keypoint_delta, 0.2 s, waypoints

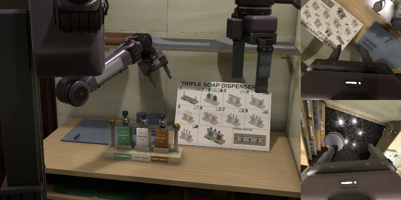R 189 183 790, 0 100 0, 16 0 -99, 110. L 50 407 1722, 40 82 41, -86 49 -13, 60. Base. Camera 721, 0 28 96, 100 -1 0

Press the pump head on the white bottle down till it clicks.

done
